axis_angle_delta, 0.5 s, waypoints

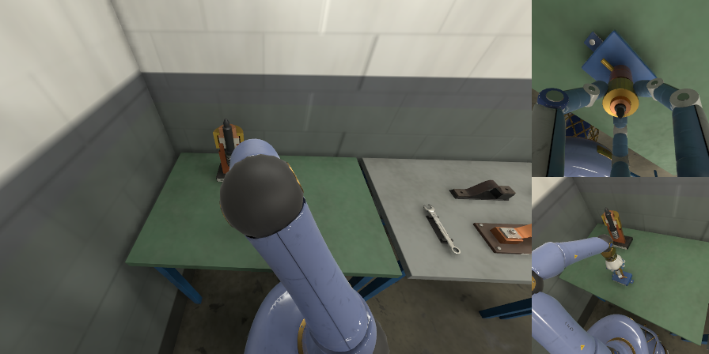R 432 182 101, -1 0 -100, 27 -96 0, 34, tips 0 -25 146, 22 13 146, -22 12 146. Base. Camera 19 154 724, 68 3 -73, 4 -100 0

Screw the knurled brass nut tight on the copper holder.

position: 0.0 0.1 0.0; rotation: -0.01 0.00 -1.00 59.5; gripper: 1.9; thumb: 0.0 1.1 -0.4; index: -1.4 -0.8 -0.6; middle: 1.5 -1.0 -0.7
base: 0.0 0.0 0.0
